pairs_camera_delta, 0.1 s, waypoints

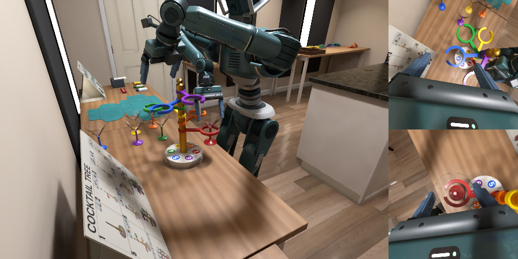R 66 -52 886, 12 99 -4, -98 11 -17, 86. L -113 -169 693, -30 61 73, 76 -31 58, 100. Base. Camera 566, -2 -89 -46

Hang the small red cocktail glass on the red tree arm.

R: position x=-3 y=+12 z=+6 rotation rx=-0.4 ry=+0.2 rz=-0.2 grip=-5 | L: position x=+0 y=+0 z=+0 | base forward=+0 left=+0 turn_left=+0.0
